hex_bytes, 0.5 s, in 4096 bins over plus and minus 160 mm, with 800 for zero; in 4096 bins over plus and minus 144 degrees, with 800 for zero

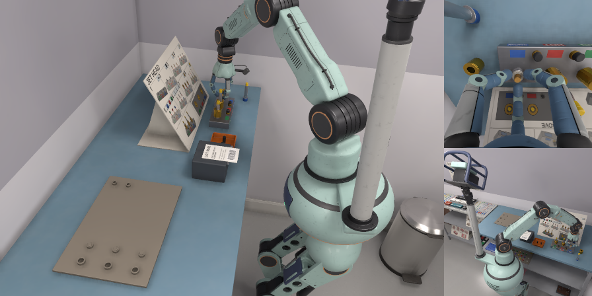R 44 744 1379, -1 100 1, -61 0 -79, 23, tips 0 -20 146, 17 10 147, -17 9 147. Base. Camera 807, 3 60 80, 100 -6 0

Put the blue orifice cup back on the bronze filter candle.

8097F671A800800800C168007BF8008318217FF7C28267FF800800800
